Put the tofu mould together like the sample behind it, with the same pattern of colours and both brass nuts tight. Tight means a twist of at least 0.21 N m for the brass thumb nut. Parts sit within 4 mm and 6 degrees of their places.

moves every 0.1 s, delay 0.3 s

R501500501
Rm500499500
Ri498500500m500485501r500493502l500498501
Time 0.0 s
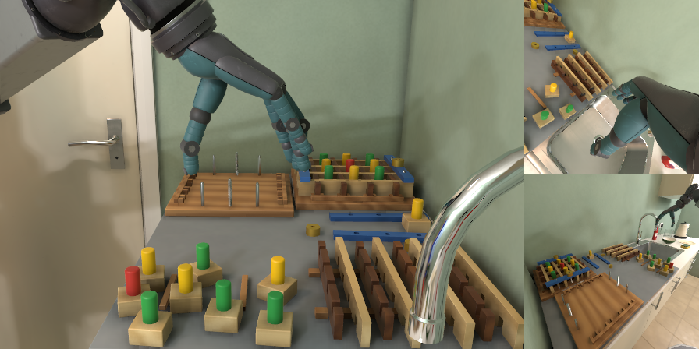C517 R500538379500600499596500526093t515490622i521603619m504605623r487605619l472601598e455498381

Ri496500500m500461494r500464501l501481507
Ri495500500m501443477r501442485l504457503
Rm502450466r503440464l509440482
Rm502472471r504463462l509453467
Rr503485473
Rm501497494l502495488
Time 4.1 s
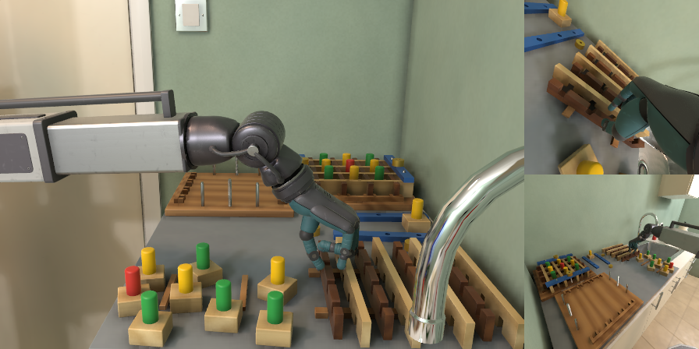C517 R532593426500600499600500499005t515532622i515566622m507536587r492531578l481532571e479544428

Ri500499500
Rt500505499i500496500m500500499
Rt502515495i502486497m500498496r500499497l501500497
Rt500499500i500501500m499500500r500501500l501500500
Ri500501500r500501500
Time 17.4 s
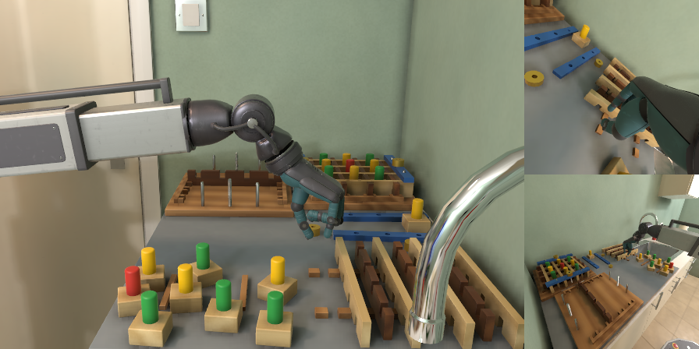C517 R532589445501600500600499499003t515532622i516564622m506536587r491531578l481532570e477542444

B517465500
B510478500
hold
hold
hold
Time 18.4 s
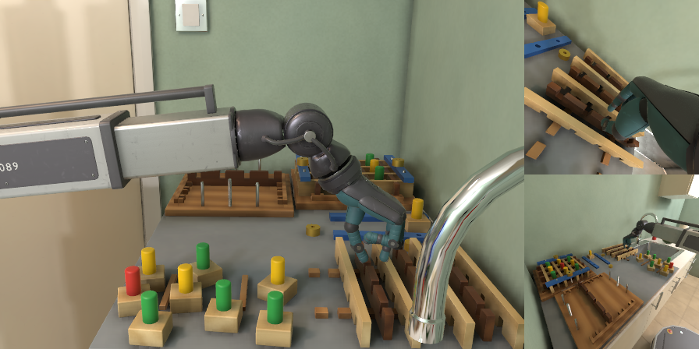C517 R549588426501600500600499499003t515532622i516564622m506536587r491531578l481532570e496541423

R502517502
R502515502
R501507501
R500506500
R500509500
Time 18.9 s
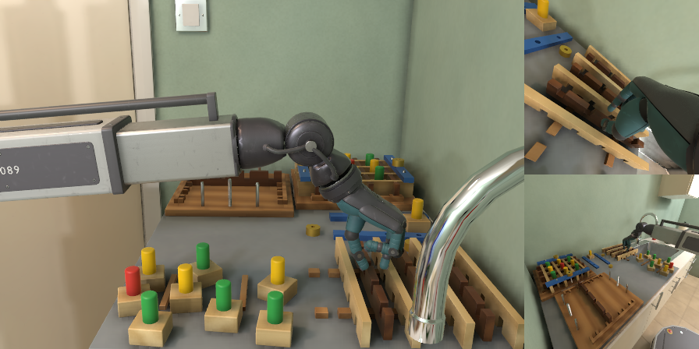C517 R550593426500600500600500499003t515532622i516564622m506536587r491531578l481532570e496544423

R501509500
R501506500
hold
hold
hold
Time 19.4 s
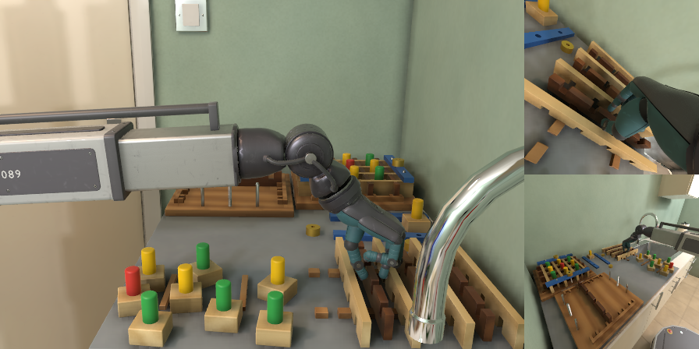C517 R550597426500600500600500499003t515532622i516564622m506536587r491531578l481532570e496548424

Rt500505500i499503501
R500500500t500506499i499500500
Rt500505500i501496500
Rt500501500i501497500
Rt500504498m500500499l501500499
Rt501510496i501494499m500499496r500499496l502500497
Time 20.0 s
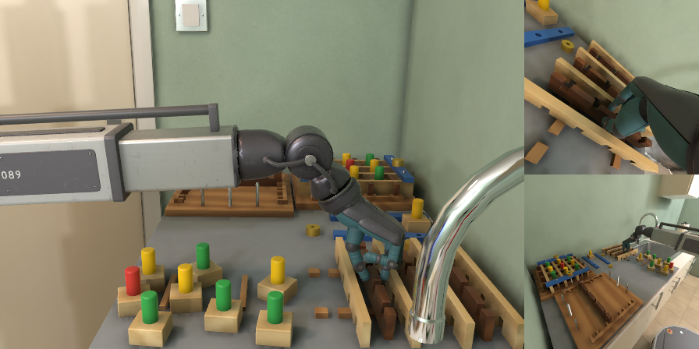C517 R550597426500600500600500499001t515535622i515565623m506536587r491531578l481532570e496548424

Rt501514494i501488497m500498496l502499496
Rm500498496r500499496l502499496
R500500499t501515495i502486496m500498496r500499496l502500496
Rm500498496r500499496l502500496
R500500500m500499496r500499496l501499496
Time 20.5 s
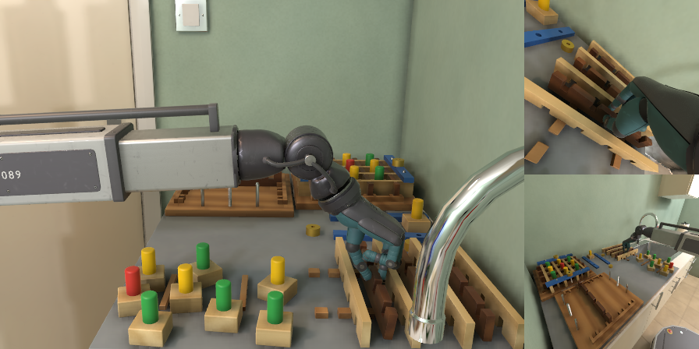C517 R549597426500600500600500499000t515539621i516562622m506535584r491531575l482531568e496548424

Rm500499496r500499496l501499496
hold
Rm500499496r500499496l500500498
Rm501499496r500499496l500501498
Rt501513495i501488497m501499496r500500496
Rt501512495i501489497m500499496r500500496l500501499
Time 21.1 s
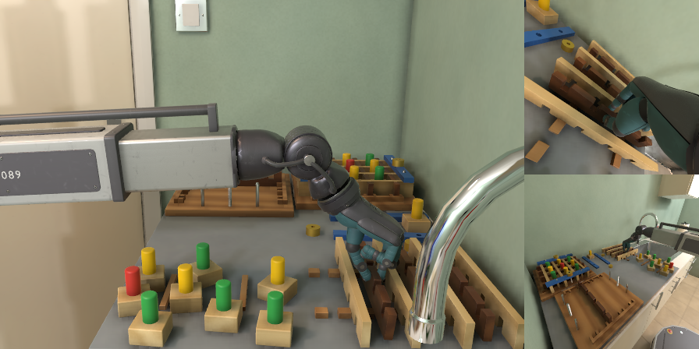C517 R549597426500600500600500499000t515539622i516561622m506533578r492529569l484530560e496548424

R501498500t501511496i501490498m500499496
R501494500m500500496r500500497
R500484501
R498472504500498500500t501511496i501491498
R493463512500495500500m500500499
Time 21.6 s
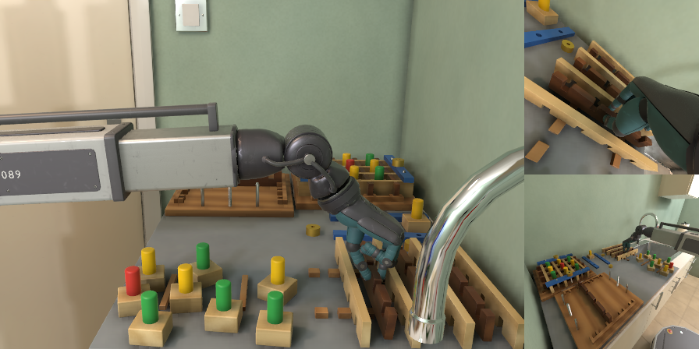C517 R549596426500600500600500499000t515539622i516561622m507532572r492528565l483531557e496548424

R487461523500490500500
R481465534500486500500
R477472542500483500500
R475480545500482501500
R474486547500481501500
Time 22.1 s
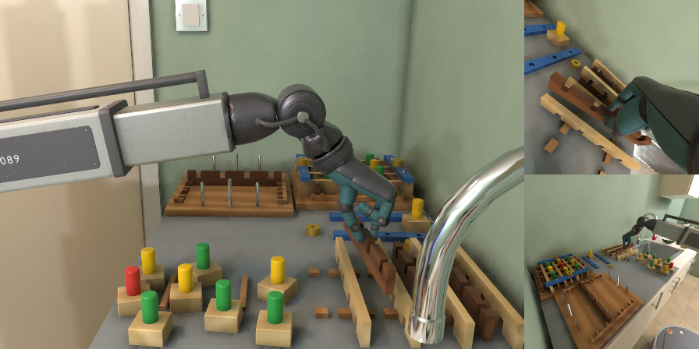C517 R545580433501600499600499509000t515539622i516561622m507532570r492528564l483531557e494536426

R474490548501480500500
R474493548501480500500i501492498
R474495548501480501500
R474497548501480501500
R474499548501480501500t501510496i501490498
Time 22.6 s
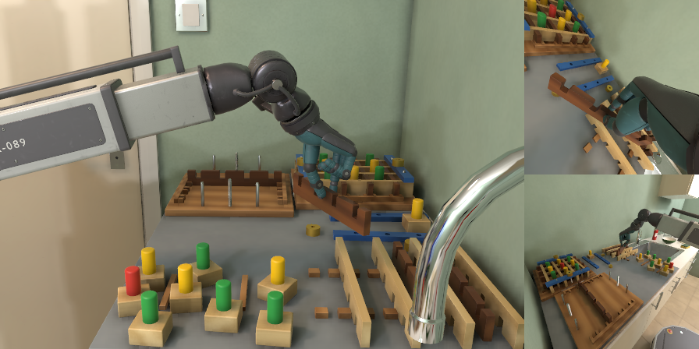C517 R532572457501600499591499541000t515539622i516561622m507532570r492528564l483531557e484528438

R474500548500480501500
R474501548500480501500
R474501548501480501500
R474501548501480501500
R474501548501480500500
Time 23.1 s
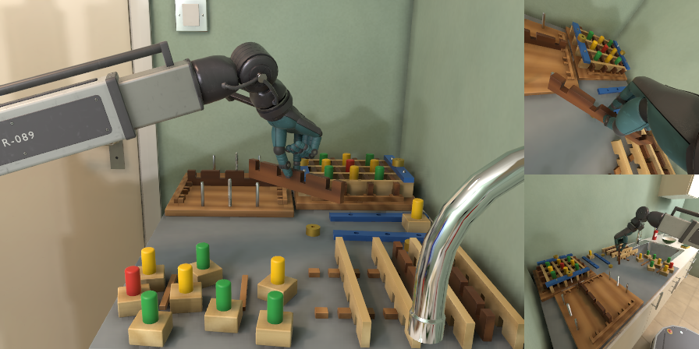C517 R518570482501600499572500570000t515539622i516561622m507532570r492528564l483531557e478526453

R474501548501480500500
R474501548501480501500
R474503548500480501500
R474506548500481501500
R474511547501481501500
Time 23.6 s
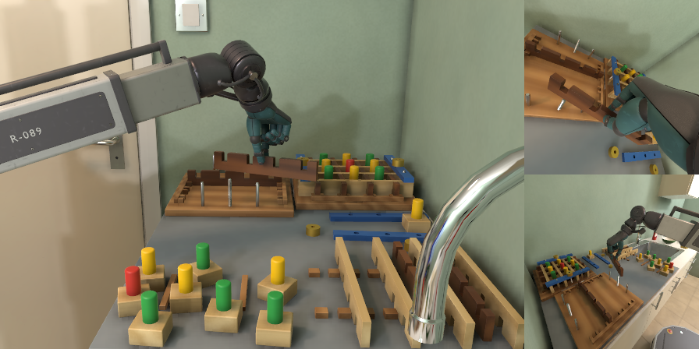C517 R505570507501600499543500590000t515539622i516561622m507532570r492528564l483531557e474526469

R475517546501481501500
R479523539501484501500
R485528528501488500500
R492527516501493500500
R497521506
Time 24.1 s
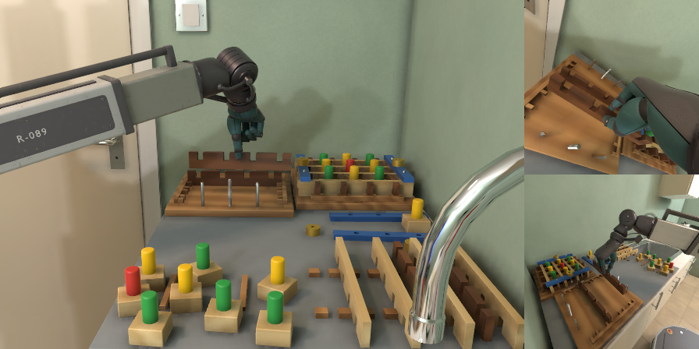C517 R491576532500600499510501600000t515539622i516561622m507532570r492528564l483531557e471530489

R499513501
R500505499
R501501499
hold
hold
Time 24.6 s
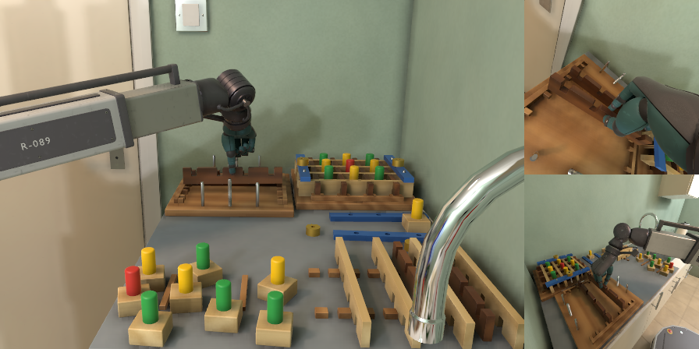C517 R488586538501600500501500600000t515539622i516561622m507532570r492528564l483531557e470539496

hold
hold
R501499498
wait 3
R501501498501501500500
R500502497503503499500
R500502496503503498500
R500502497
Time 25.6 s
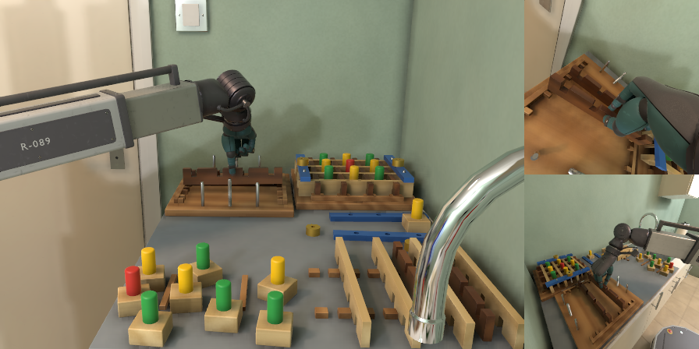C517 R488586538501600500502500600000t515539622i516561622m507532570r492528564l483531557e470540496

R501503499501500499500
R501504500
R501505499
R500505499t502511496i501492498
R500504499
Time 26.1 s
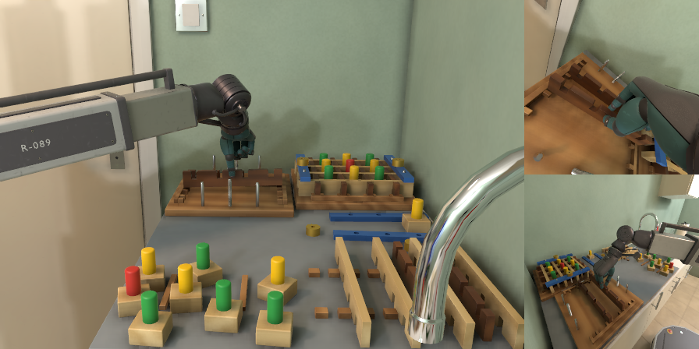C517 R488588537503600503504497600000t515539622i516561622m507532570r492528564l483531557e468542493

R500504499500500501500
R501505499500500502500
R502506499500500502500
R502506499500500502500
R502504499500500502500
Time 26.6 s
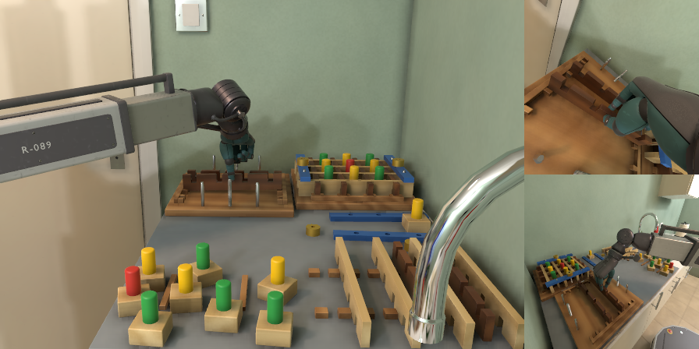C517 R487590537503600503504497600000t515540622i516562622m507532570r492528564l483531557e468544493

hold
hold
Rt502509496
R501500499t501504498i501496499r500500499
R501499499t499500500i500501500r500500501l499500500
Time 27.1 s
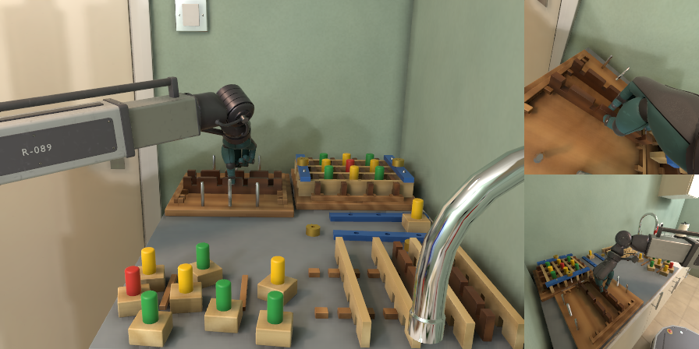C517 R488593537499600503504497600000t515540622i516562622m507532570r492528564l483531557e470546494

Rt500499500r499500500l499500500
R501498499r500500499l501500500
R501496499t500499500i500501500r500500499l501500500
R501493499t500499500i500502500
R501491499t500497500i500504500
R501491499i500503500
R501494499t500494500i499503500m500500503r500501505l500499505
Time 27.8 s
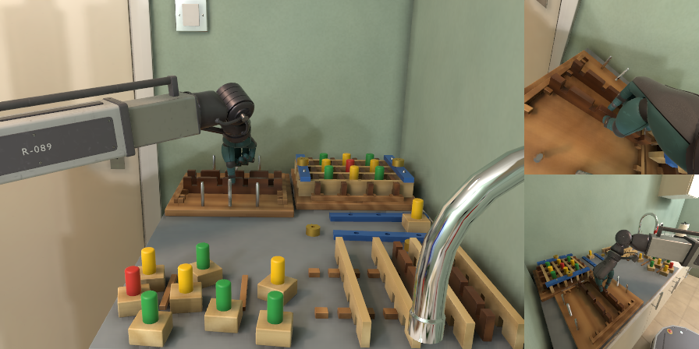C517 R488592537500600503505497600000t515538622i516564622m507532570r492528564l483531556e470545493

Rt500493500m500502511r500501506l500500509
Ri499501501m500501508l500500508
Rm499500507r499502508l500501507
R501498499t500502500i500503500m499503509r499502508l500502507
R503492496500501500500i500499500l500502506
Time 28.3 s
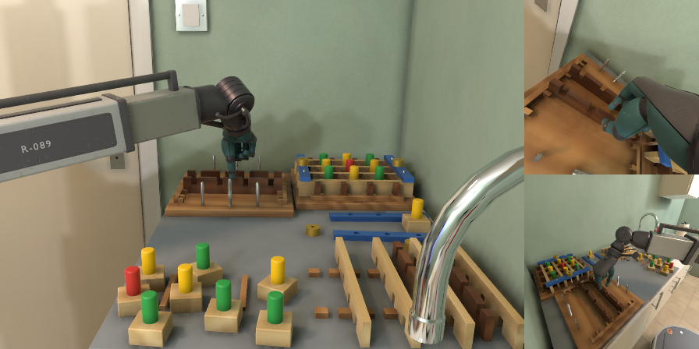C517 R488589537499600503505497600006t515531622i515569622m507533577r492529570l482530562e470542493

R506485492500503500500i500495499
R515482479500508501500t501502499m500501501r500500499
R524484466500513502500t501506498i501491499m500499497r500499497l501500498
R530490457500516502500t500499500i500500501m501500500r500500499l500500501
R533496454500518502500t500498501i500501500m500500501l500500501
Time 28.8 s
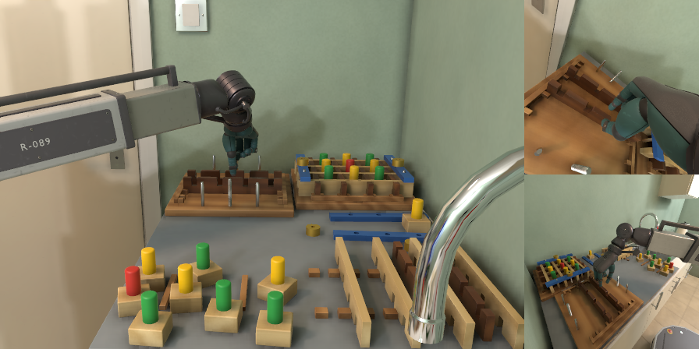C517 R489584535500600503508497600005t515532622i515566623m506536587r491531579l482532570e470540492

R534499452500518502500t500500501i500501500
R535499451500518501500t500499501
R535500451500519501500t500499500
R534500452500519501500
R534501452500518502500
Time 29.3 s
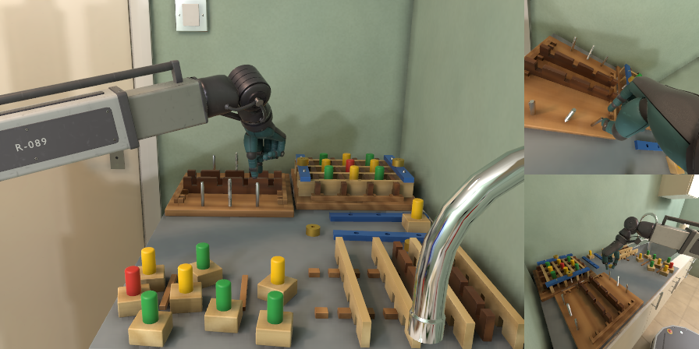C517 R503581515497600504534497594003t515532622i516564622m506536587r491532578l482532570e476536475

R534501451500518502500
R534500452500519501500
R534500452500519501500
R535500452500519501500
R535501452500518501500
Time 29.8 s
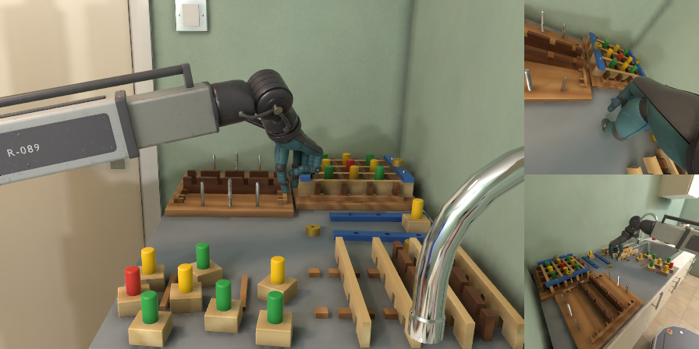C517 R520581489495600507563498578003t515531622i516563622m506536587r491532578l482532570e484536456

R534501452500518501500
R534501452501519501500
R534500452501519501500
R534500452501518500500
R534501452501518500500
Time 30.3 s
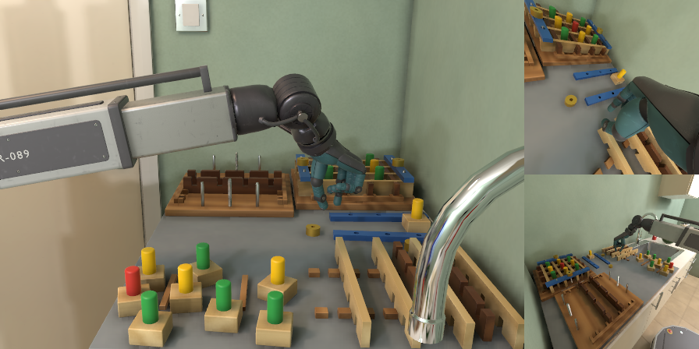C517 R537581465495599509585499553003t515531622i516563622m506536587r491532578l482532570e493536439

R534502452501519500500
R534504453500519501500
R532508455500518501500
R527515463501515500500
R520521473501511499500
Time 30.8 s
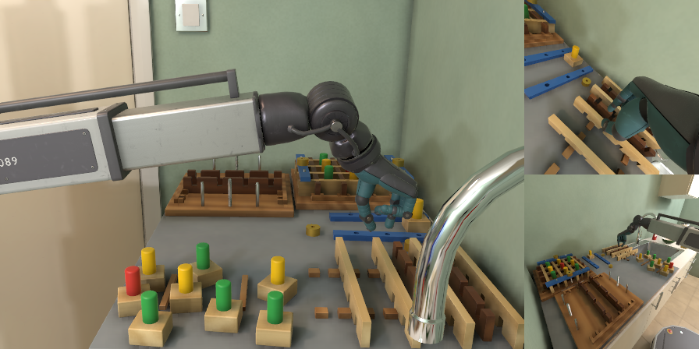C517 R556581437498599514598499519003t515531622i516563622m506536587r491532578l482532570e504536423

R511521486500506499500
R505516494
R501509499
hold
hold
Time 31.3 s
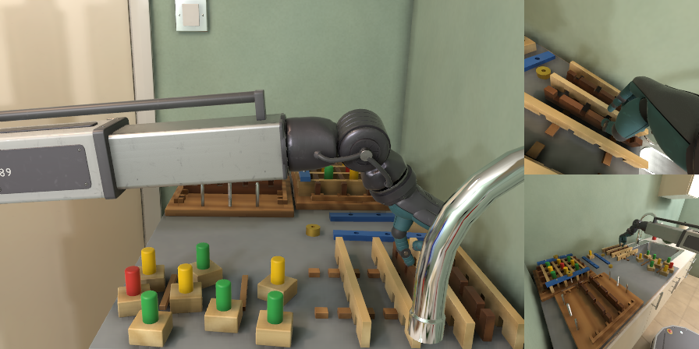C517 R566588422501599516600500499003t515531622i516563622m506536587r491532578l482532570e513542413

hold
hold
hold
R500500501
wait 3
R502506500
